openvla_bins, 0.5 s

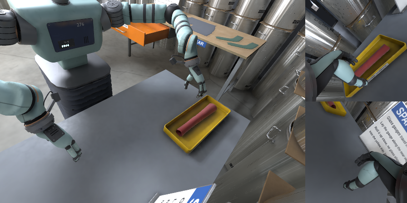R -268 152 462, -20 66 72, 83 50 -22, 63, tips 13 1 104, 18 77 105, 3 77 105. L 180 -47 657, -10 71 70, -67 -57 48, 57, tips 13 -4 105, 18 -74 105, 4 -74 106. Base. Camera 550, 12 -70 -70

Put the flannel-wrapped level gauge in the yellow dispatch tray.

128 128 128 128 128 128 201 128 128 128 128 128 128 128 128 128 123 120 127 128 128 128 180 128 128 128 128 128 128 128 128 128 128 128 128
